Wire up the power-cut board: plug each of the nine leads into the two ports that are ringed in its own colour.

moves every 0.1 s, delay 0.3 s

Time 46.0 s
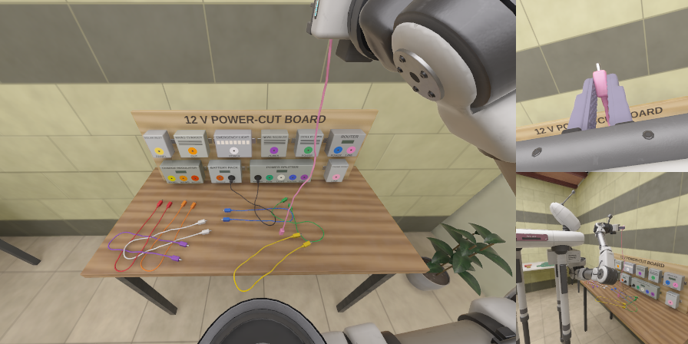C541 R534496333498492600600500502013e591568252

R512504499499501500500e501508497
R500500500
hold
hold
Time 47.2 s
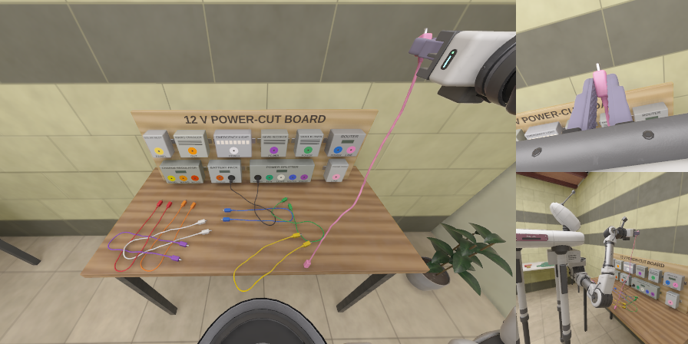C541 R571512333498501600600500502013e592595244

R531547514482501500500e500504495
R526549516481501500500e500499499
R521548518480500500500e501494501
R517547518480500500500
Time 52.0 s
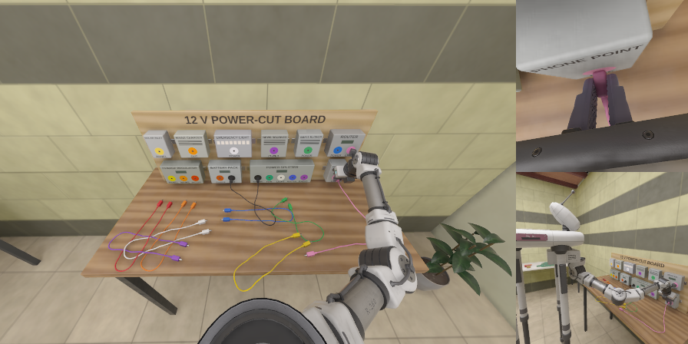C541 R598646403499586551600500502013e576610287

R500500501502500500514
hold
hold
hold
R500499498
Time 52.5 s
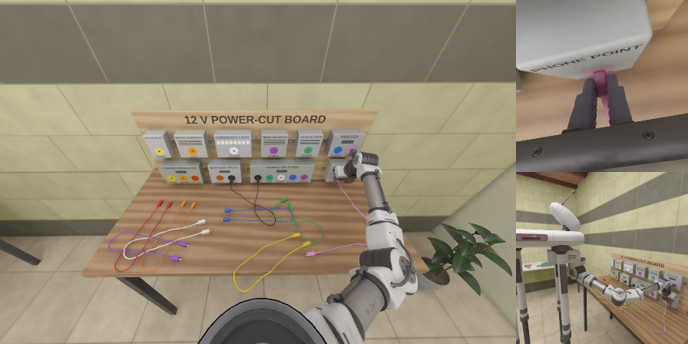C541 R598646403499586552600500502014e577611286

R500494492e506498491
R500487485
R498479473500497500500
R495476464500492500500
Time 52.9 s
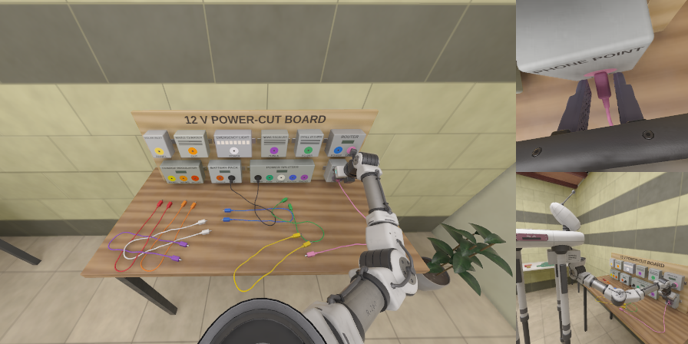C541 R598646403499585552600500502027e577611285

R492480462500486500500
R489488466500482500500
R486494469499480500500e507502478
R485497471499479500500
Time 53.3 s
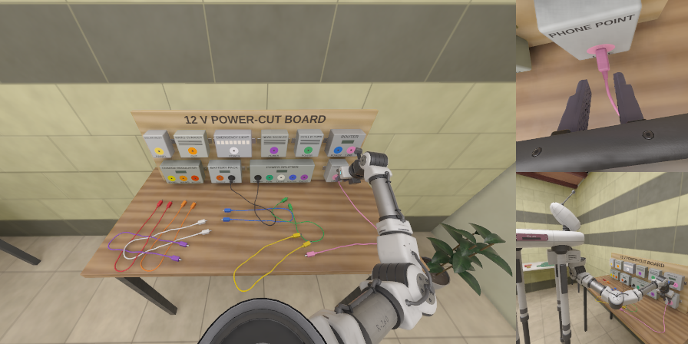C541 R597637391496585552600499509027e582612273

R485499471499479500500
R484500472500479501500
R484502473500479501500
R483503473499479500500
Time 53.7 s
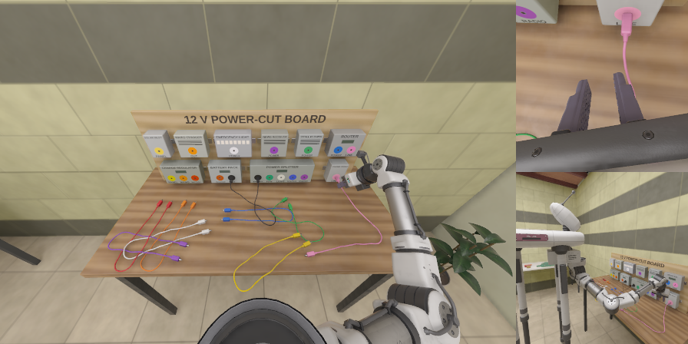C541 R591635378482586548593499537027e584613265

R483503473499480500500e502502487
R483503473500480500500
R483503474500480500500
R483504474499479500500
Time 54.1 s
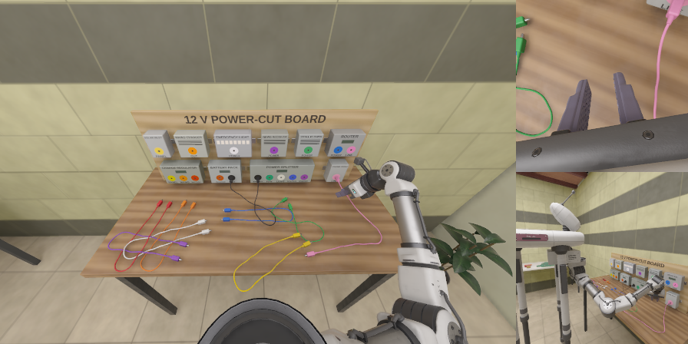C541 R584635366468586540578500563027e585616259

R483505474499479500500
R484505473499480500500
R483505473500480500500e502499488
R483505474500480499500e506489486
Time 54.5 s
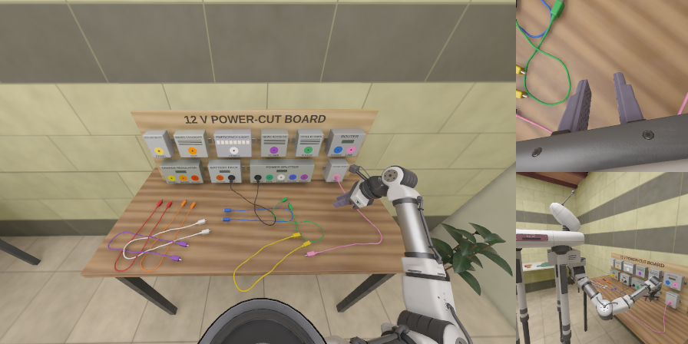C541 R577637355458586529556500583027e584618255

R483505474500480499500e507486486
R483505474499480500500e507485487
R483506474499479500500e506486488
R484506473500479500500e506484487
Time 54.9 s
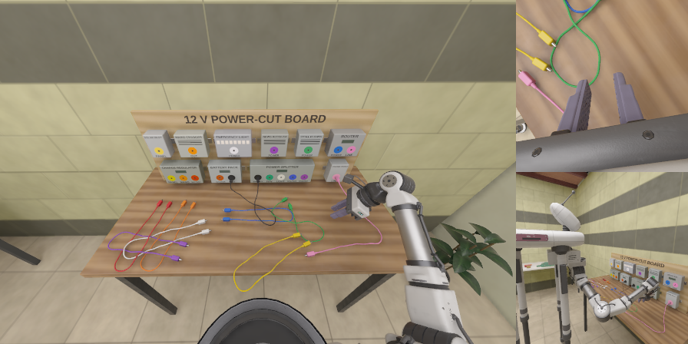C541 R570639344452586516530499595027e586616249

R483506473500480500500e505485487
R483506472500481499500e505484486
R482506471500484499500e503490485
R483506472500489500500e500498483
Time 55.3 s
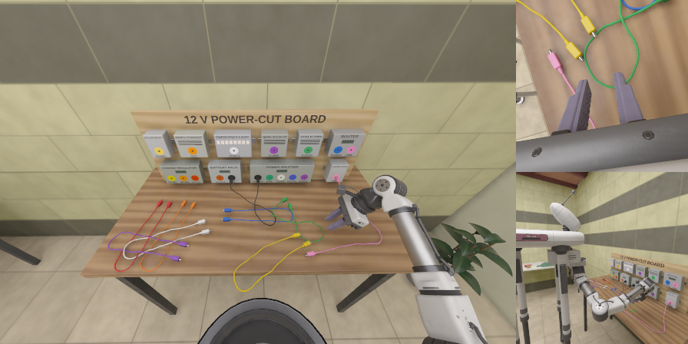C541 R563642333450586501501500600027e588610243

R487505479500494500500e499500485
R492503487e500496490
Re501495495
R499500499
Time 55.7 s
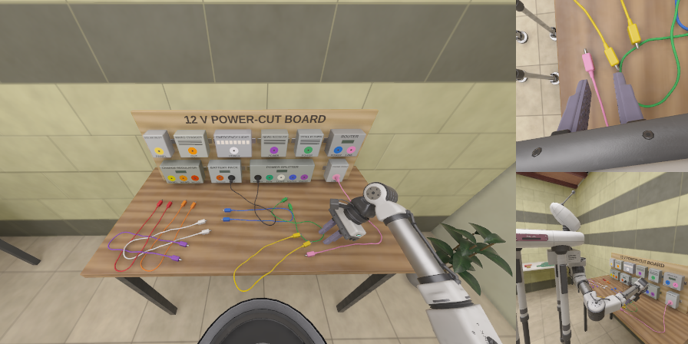C541 R556644321451587491481500598027e589607237

hold
hold
R495507498
R490514496
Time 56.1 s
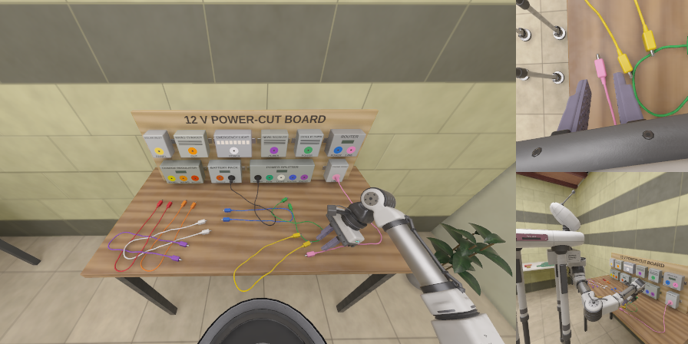C541 R555645319451587490480500598027e589606235

R486521495499501500500
R487525496e496512495
R490526497e496511495
R495523498e496510496
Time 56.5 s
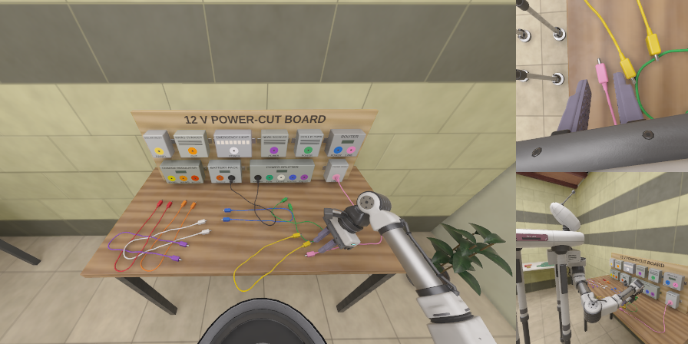C541 R551650318451587490481500598027e588610234

R499517500e497508498
R500511500e498505499
R501505500e499502499
Re500500499
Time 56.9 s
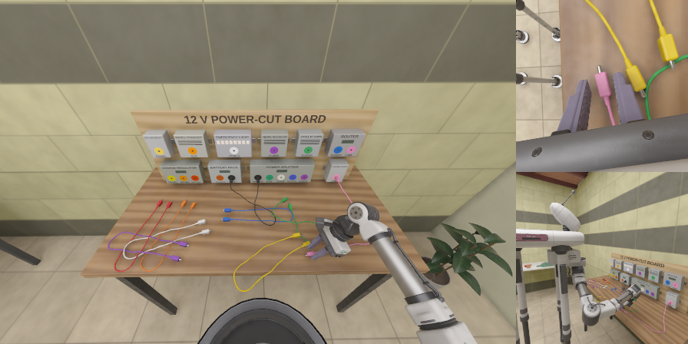C541 R548659317451587490481500598027e586614233

R500500500
R500500500500500500473
hold
R500500500
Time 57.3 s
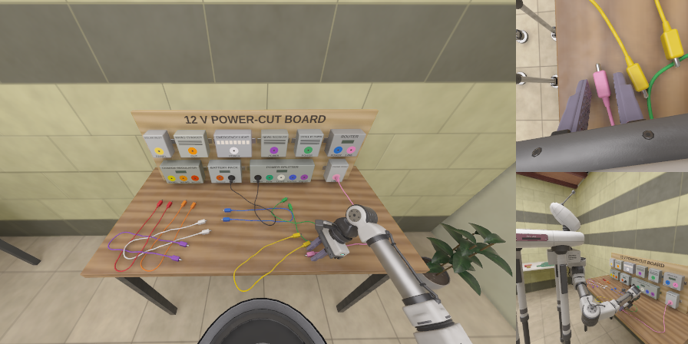C541 R548660317451587490481501598027e586614233

hold
hold
hold
hold
hold
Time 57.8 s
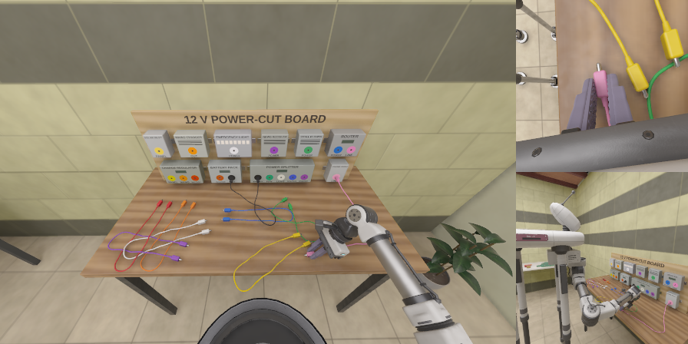C541 R548660317451587490481500598013e586614233

R500491500
R500480501500501501500
R503467504501504501500
R507459509500507500500e507481503
R511457514500512500500e507479505
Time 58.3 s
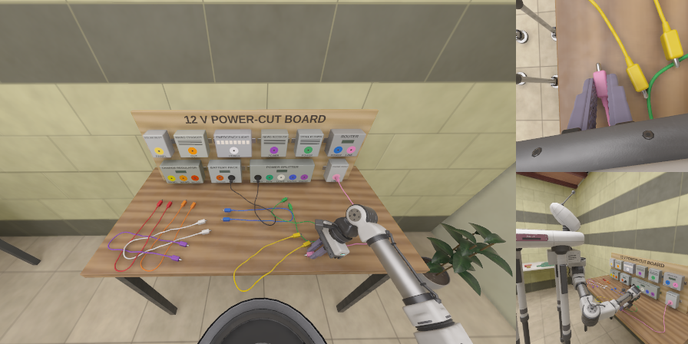C541 R548658317451587490481500598013e587613233

R513461517500516501500e506481503
R515466518500519501500e504485501
R516469519500519501500e504485501
R517472520500519501500
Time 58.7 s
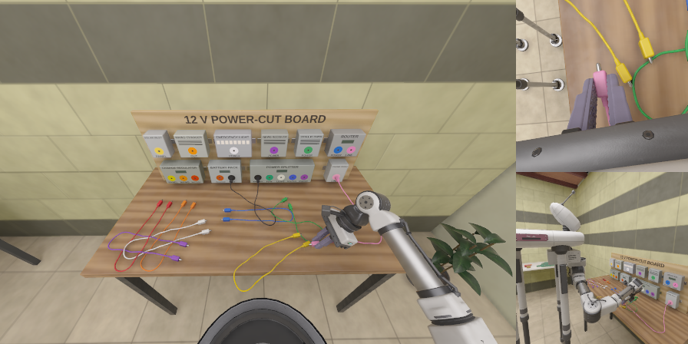C541 R552642321450587497494500600013e589605234

R517474521500519501500
R518476521500519500500
R519477523501519500500
R520480524501519500500e503484506
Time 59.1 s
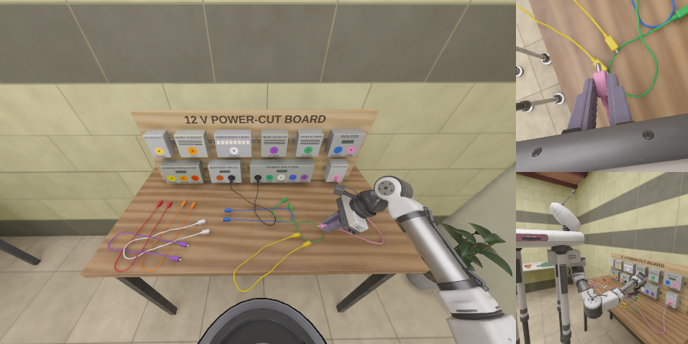C541 R558629329450586511522501598013e591599235

R521482525500519501500
R522485525500519500500
R523487526501520500500
R524489527501520500500
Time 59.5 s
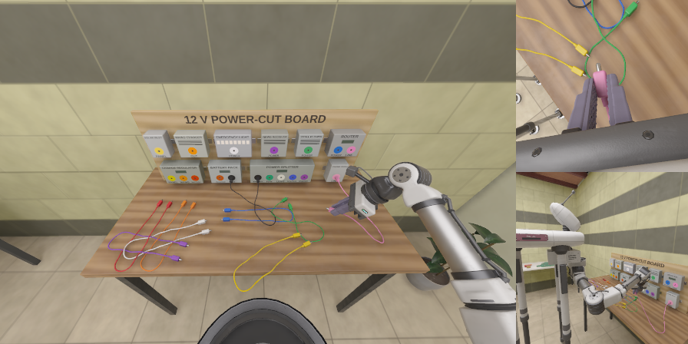C541 R566620339455586524547500588013e592593238

R524491528500519500500e501490511
R524494528500519500500e501488513
R524495528501519500500e501487514
R524494528501519500500
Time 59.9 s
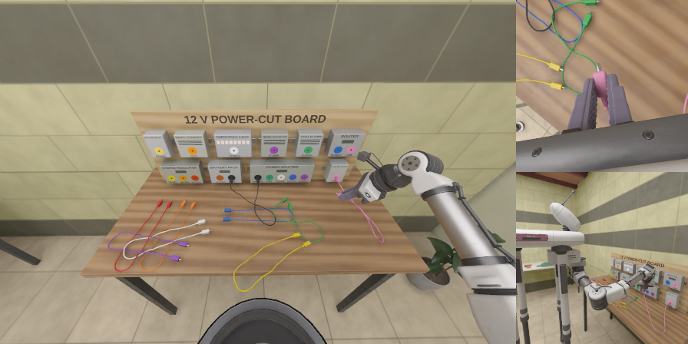C541 R576615350463586536570500571013e593589243

R523493529501519500500
R522493529500519500500
R522493529500519500500
R522492529501520500500e498487521
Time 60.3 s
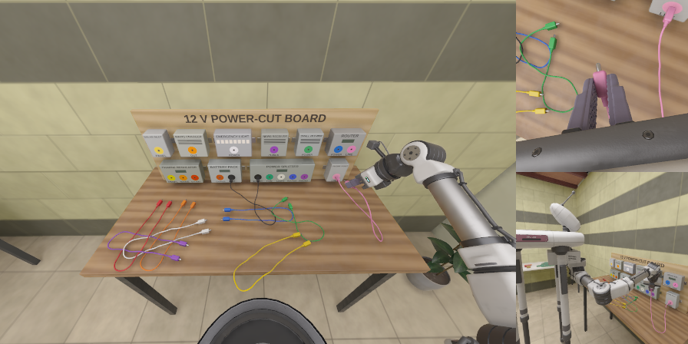C541 R586612362474586545587500550013e593584249

R521493530501520500500e496485522
R520492535501519500500e495484529
R519493540500517500500e491487538
R514492539500512500500e489488537
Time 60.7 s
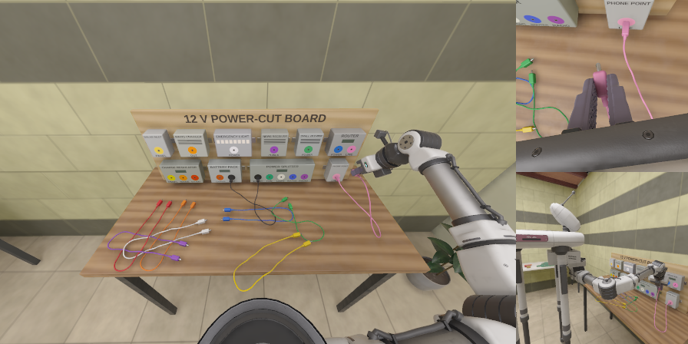C541 R595610374487585551597501523013e592580258

R508498533500507499500e489495534
R503498524e491496523
R500499515
R500500507
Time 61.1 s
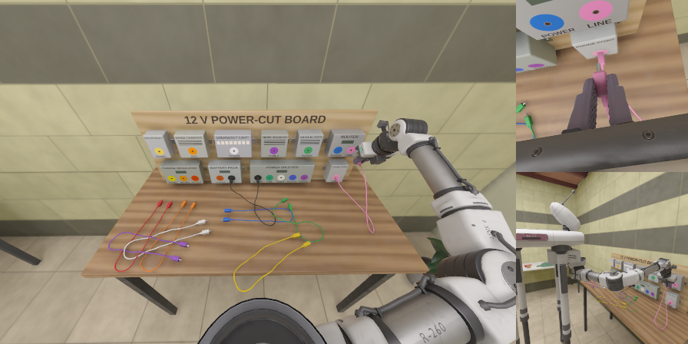C541 R602607390498585552600501503013e588575273

hold
hold
hold
hold
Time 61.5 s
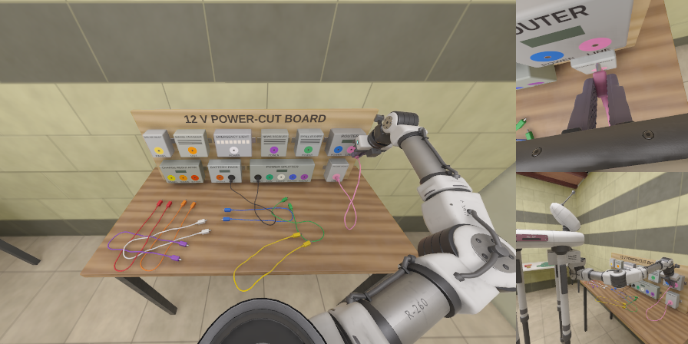C541 R603606396499585552600500501013e586574278

hold
hold
hold
R500500503
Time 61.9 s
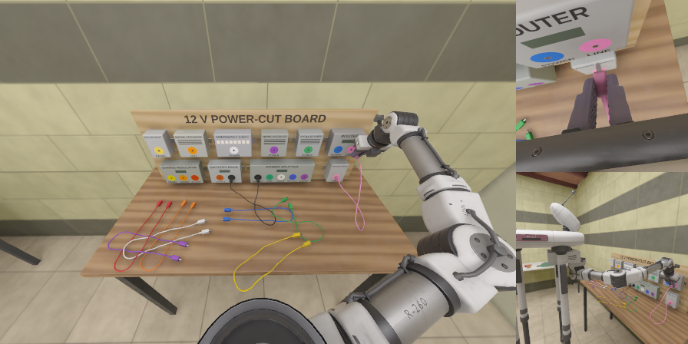C541 R603606395499585552600500501013e586574278

R501500506
R501500508500499500500
R501501509
R500501509
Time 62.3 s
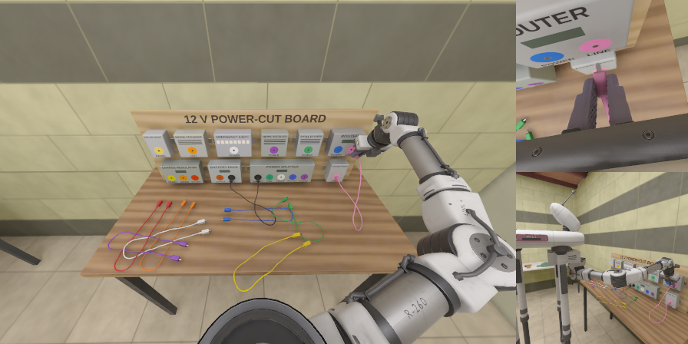C541 R603606396499585552600500502013e585574279

R500500508
R500499508
R500500508
R500500509
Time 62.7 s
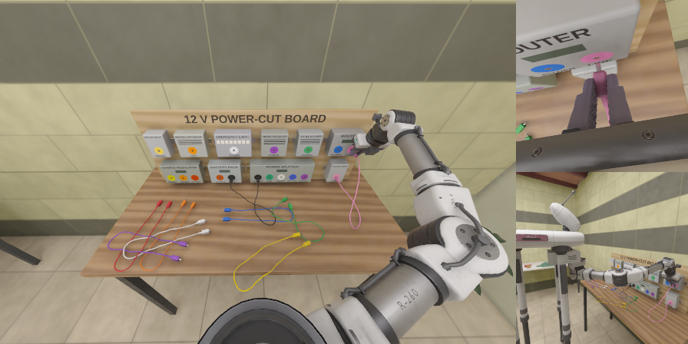C541 R603606400499585552600500502013e583574283

R500501511
R500501511
R500501509
hold
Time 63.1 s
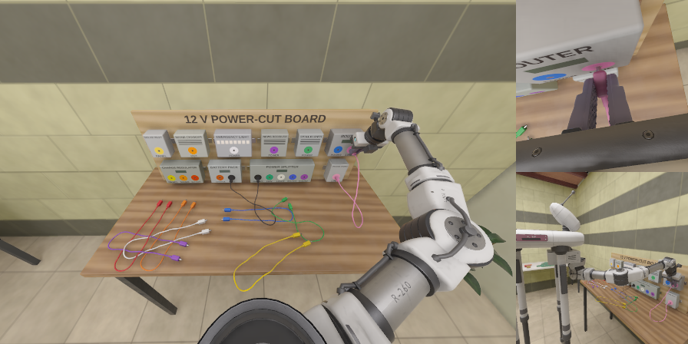C541 R603606403498586552600500503013e581574287

hold
hold
R500500504
R500500501503500500514
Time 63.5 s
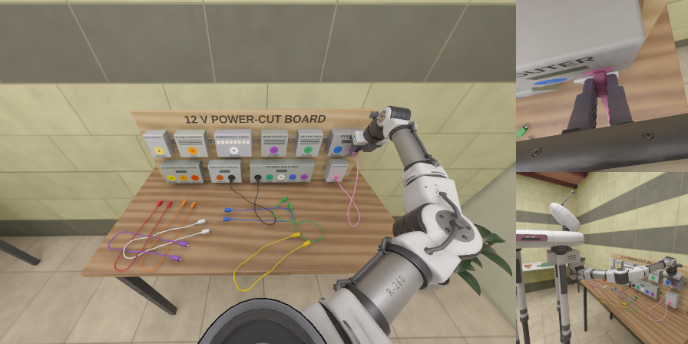C541 R603606403498586550600500503013e581574289

R500500500
hold
hold
hold
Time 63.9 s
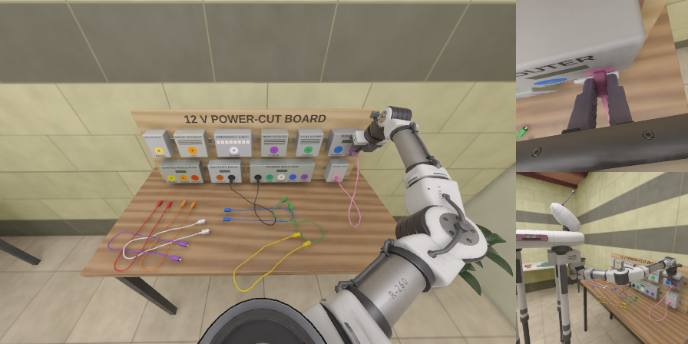C541 R603606403498586552600500502014e581574287

hold
R500499499
R500494493
R499487485e508491486
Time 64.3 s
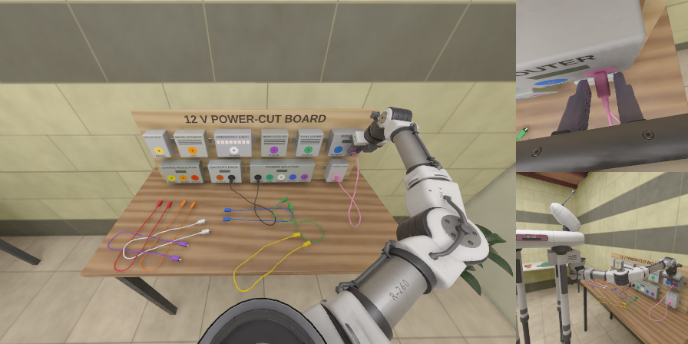C541 R603606403498585552600500502027e582574286

R493481474500499500500e512489471
R483481467500497500500e514490463
R469491466500492500500
R456500470499488500500
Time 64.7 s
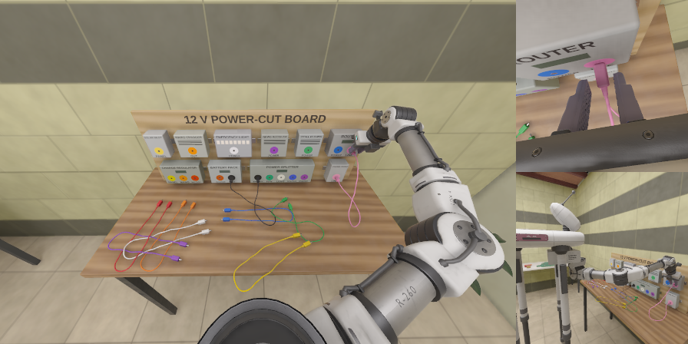C541 R602602397498585553600500503027e585572280

R449509475499484500500
R448513479499481500500e506514482
R448517482499479501500e504515488
R447518484499479501500e502513494
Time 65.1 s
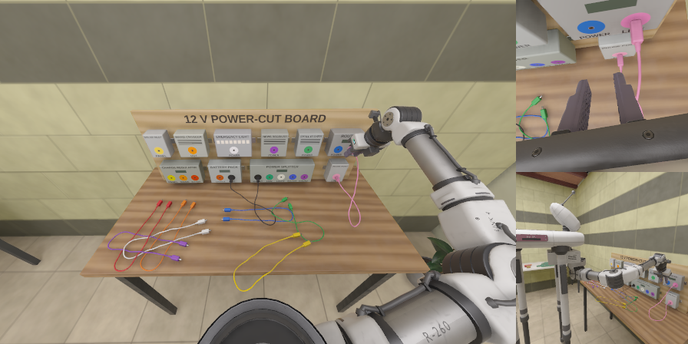C541 R586600384491585551598499518027e590573267

R447520485500479500500
R448519486500479500500
R448519487499480500500e499514505
R448521488499480500500e498513507
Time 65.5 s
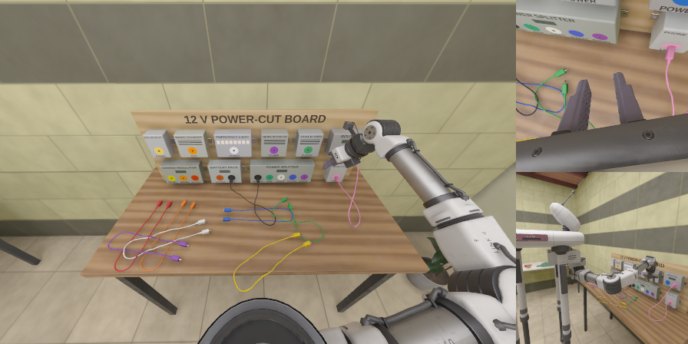C541 R564608377477586546589500546027e591579263

R448521488500480500500e497512510
R449521488500480500500e496515512
R449522488499480500500e495515515
R449521488500480500500e493513519
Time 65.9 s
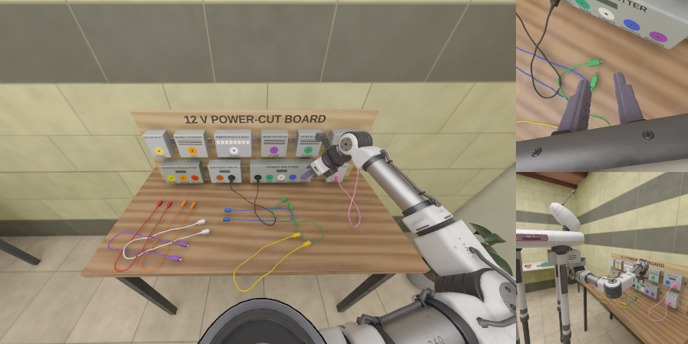C541 R543617371465586537572500569027e590586265

R449521488500480500500e493513518
R448521488500480500500e491511522
R448521488500480500500
R448521488500480499500
